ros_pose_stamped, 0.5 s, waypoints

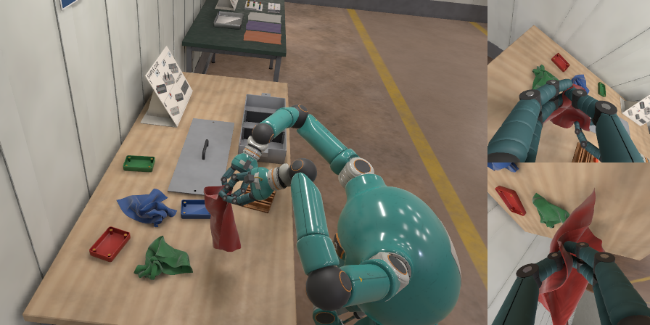R 548 -45 215, 39 58 -71, -91 13 -39, 0, tips 0 -6 145, 12 1 147, -12 2 147. L 548 106 352, 83 -15 -54, 21 -80 55, 0, tips 0 2 146, 12 -3 146, -12 -5 148. Base. Camera 495 976 1087, 1 -81 -58, -99 -7 8
right_pose: {position: {x: 0.5484, y: -0.0448, z: 0.2151}, orientation: {x: -0.657, y: 0.652, z: 0.071, w: 0.371}}
right_gripper: {position: 0.0000}
right_thumb: {thumb_x: 0.0000, thumb_y: -0.0059, thumb_z: 0.1454}
right_index: {index_x: 0.0115, index_y: 0.0009, index_z: 0.1465}
right_middle: {middle_x: -0.0115, middle_y: 0.0017, middle_z: 0.1470}
left_pose: {position: {x: 0.5483, y: 0.1060, z: 0.3523}, orientation: {x: 0.846, y: 0.233, z: 0.433, w: 0.209}}
left_gripper: {position: 0.0000}
left_thumb: {thumb_x: 0.0000, thumb_y: 0.0020, thumb_z: 0.1455}
left_index: {index_x: 0.0115, index_y: -0.0030, index_z: 0.1457}
left_middle: {middle_x: -0.0115, middle_y: -0.0053, middle_z: 0.1475}
base: {forward: 0.0000, left: 0.0000, turn_left: 0.000}

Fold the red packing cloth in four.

right_pose: {position: {x: 0.5630, y: -0.0669, z: 0.2530}, orientation: {x: -0.665, y: 0.661, z: -0.054, w: 0.344}}
right_thumb: {thumb_x: 0.0000, thumb_y: 0.0227, thumb_z: 0.1267}
right_index: {index_x: 0.0115, index_y: -0.0218, index_z: 0.1331}
right_middle: {middle_x: -0.0115, middle_y: -0.0220, middle_z: 0.1329}
left_pose: {position: {x: 0.5648, y: 0.1233, z: 0.3407}, orientation: {x: 0.799, y: 0.396, z: 0.385, w: 0.240}}
left_thumb: {thumb_x: 0.0000, thumb_y: -0.0265, thumb_z: 0.1261}
left_index: {index_x: 0.0115, index_y: 0.0184, index_z: 0.1336}
left_middle: {middle_x: -0.0115, middle_y: 0.0190, middle_z: 0.1333}
base: {forward: 0.0000, left: -0.0001, turn_left: 0.000}
